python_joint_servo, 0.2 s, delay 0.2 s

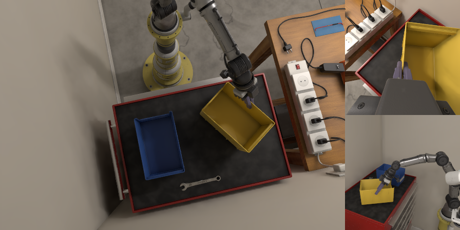R joints -22 9 21 78 10 40 -19, 506 234 124, 45 31 -84, 57 -82 1, 3. Camera 591 -92 1042, -12 3 -99, 21 98 0
arm.servo_j([-0.383, 0.153, 0.374, 1.360, 0.182, 0.703, -0.334])
arm.gripper.move(0.003)

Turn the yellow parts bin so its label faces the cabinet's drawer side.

arm.servo_j([-0.468, 0.221, 0.345, 1.294, -0.137, 0.715, 0.232])
arm.gripper.move(0.000)
